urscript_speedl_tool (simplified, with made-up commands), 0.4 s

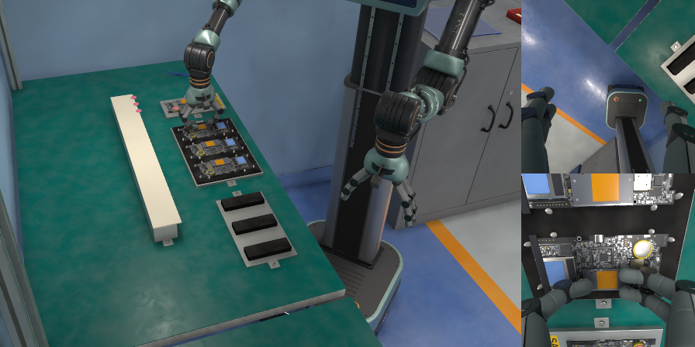R -146 989 1502, 0 100 0, -93 0 -37, 28, tips 0 -25 130, 12 20 131, -12 20 131. L 279 801 929, 0 100 0, -87 0 50, 126, tips 0 75 145, 12 -74 147, -12 -74 147. Base. Camera 1004, 2 61 79, 100 -4 0

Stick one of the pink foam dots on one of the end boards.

right: speedl(in_tool([0.000, 0.000, -0.003, 0.00, 0.00, 0.00]), a=5)
right: rq_move(204)
right: set_thumb([0.000, 0.007, -0.002])
right: set_index([0.000, 0.003, 0.000])
right: set_middle([0.000, 0.000, 0.000])
left: speedl(in_tool([0.000, 0.000, 0.000, 0.00, 0.00, 0.00]), a=5)
left: rq_move(0)
left: set_thumb([0.000, 0.000, 0.000])
left: set_index([0.000, 0.000, 0.000])
left: set_middle([0.000, 0.000, 0.000])
set_base([0.000, 0.000, 0.000])
